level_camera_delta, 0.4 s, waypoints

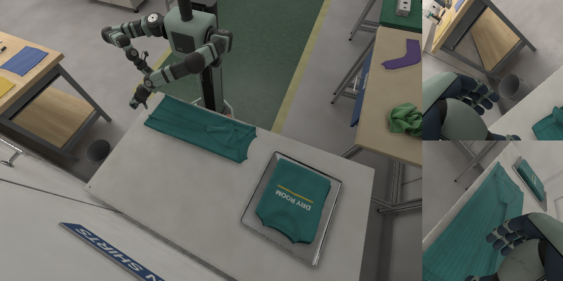R -401 887 877, 1 100 -1, 82 -1 -57, 47, tips 13 9 104, 18 69 105, 3 69 105, -10 70 102. L -472 889 700, -1 100 1, 95 1 -32, 47, tips 13 -9 105, 18 -69 105, 3 -70 105, -11 -70 102. Base. Camera 1859, -7 89 46, 100 8 0

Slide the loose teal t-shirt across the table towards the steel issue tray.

R502620499499498497499t500500500m500500500r500500500 L492618502499502497501t500500500i500500500m500500500r500500500 B500500500
